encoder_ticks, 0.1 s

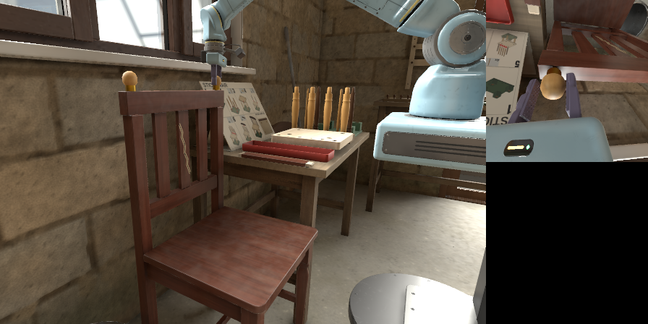R joints -14 54 -21 64 1 78 -50, 706 59 904, -2 7 -100, -33 94 8, 43. Torso joints 484. Camera 115 873 892, 49 -83 -25, -86 -51 1
1890,2666,1810,2779,2057,2940,1476,43,484

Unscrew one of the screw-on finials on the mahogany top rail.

1859,2682,1736,2771,2134,2936,1756,43,484
